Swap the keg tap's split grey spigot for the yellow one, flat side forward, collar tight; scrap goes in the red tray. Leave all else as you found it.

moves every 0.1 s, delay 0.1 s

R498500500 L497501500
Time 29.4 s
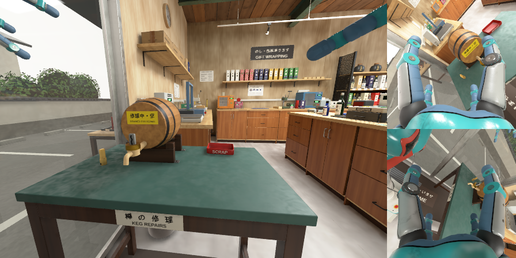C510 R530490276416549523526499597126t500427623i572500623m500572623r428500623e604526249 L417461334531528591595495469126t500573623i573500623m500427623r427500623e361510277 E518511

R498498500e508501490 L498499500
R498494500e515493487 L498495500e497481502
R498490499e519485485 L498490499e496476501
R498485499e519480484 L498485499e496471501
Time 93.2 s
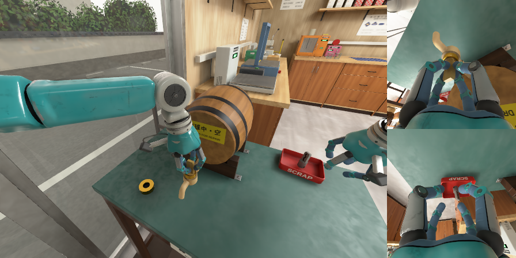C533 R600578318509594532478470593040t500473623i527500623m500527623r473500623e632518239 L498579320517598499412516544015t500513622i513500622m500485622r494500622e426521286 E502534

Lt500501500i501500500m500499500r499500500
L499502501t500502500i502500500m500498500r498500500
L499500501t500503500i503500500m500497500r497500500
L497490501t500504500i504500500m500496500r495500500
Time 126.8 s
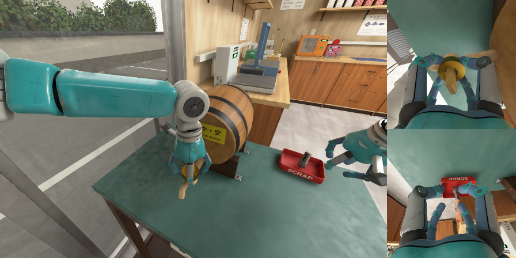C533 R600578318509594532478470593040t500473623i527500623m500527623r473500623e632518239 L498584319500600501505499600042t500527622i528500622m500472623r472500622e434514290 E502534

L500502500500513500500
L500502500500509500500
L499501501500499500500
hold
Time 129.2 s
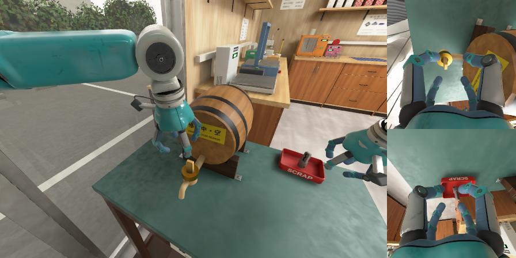C533 R600578318509594532478470593040t500473623i527500623m500527623r473500623e632518239 L491561324510598519446489583059t500536622i536500623m500464623r464500623e415511291 E502534

L488496507503479493500
L491498505502485495500
L493499504501490496500
hold
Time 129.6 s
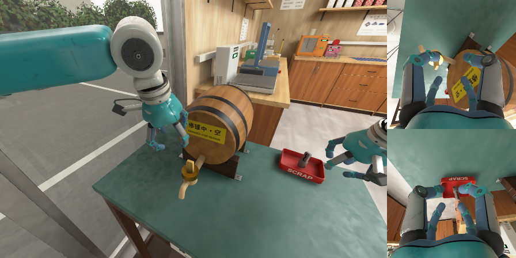C533 R600578318509594532478470593040t500473623i527500623m500527623r473500623e632518239 L486558326513596526424493565059t500536622i536500623m500464623r464500623e410513288 E502534

L498501502500499499500
hold
hold
hold
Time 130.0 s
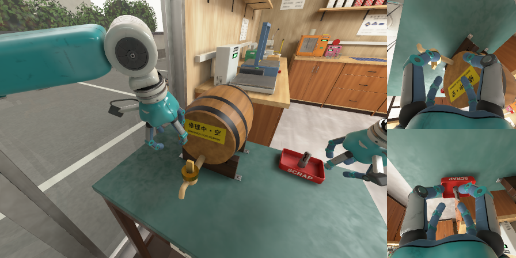C533 R600578318509594532478470593040t500473623i527500623m500527623r473500623e632518239 L486558326514595526422494563059t500536622i536500623m500464623r464500623e410513288 E502534

hold
hold
hold
hold
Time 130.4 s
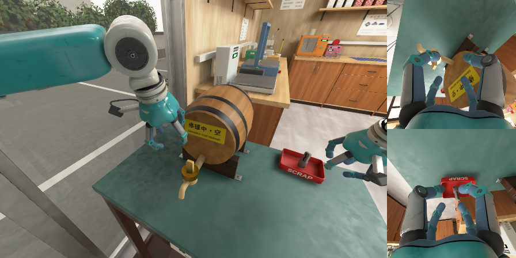C533 R600578318509594532478470593040t500473623i527500623m500527623r473500623e632518239 L486558326514595526423494563059t500536622i536500623m500464623r464500623e410513288 E502534

hold
hold
hold
hold
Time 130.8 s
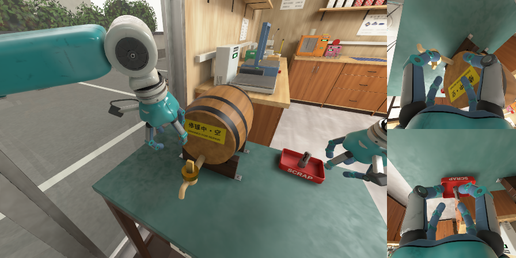C533 R600578318509594532478470593040t500473623i527500623m500527623r473500623e632518239 L486558326514595526423494563059t500536622i536500623m500464623r464500623e410513288 E502534

hold
hold
hold
hold
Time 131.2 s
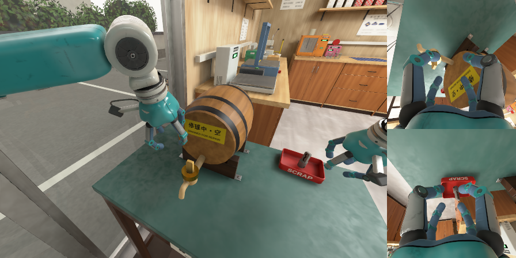C533 R600578318509594532478470593040t500473623i527500623m500527623r473500623e632518239 L486558326514595526423494563059t500536622i536500623m500464623r464500623e410513288 E502534

done
